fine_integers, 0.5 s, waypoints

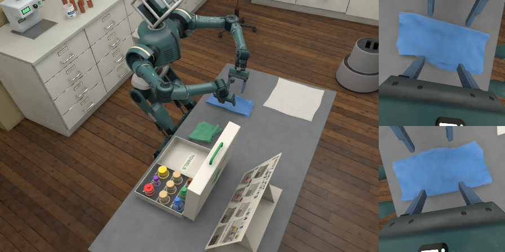R 505 -76 61, 1 43 -90, 100 -2 0, 79. L 502 42 60, 0 -48 -88, -100 1 0, 79. Base. Camera 1055 -1300 1343, -38 56 -74, 87 49 -8
50457,-7559,6053,-19927,-19556,-4493,7913,50244,4229,5957,19329,-19485,4966,7896,0,0,0

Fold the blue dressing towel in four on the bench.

50342,-6931,3295,-19588,-19075,-5105,7913,49902,1217,3156,18965,-19138,5446,7896,0,-19,0
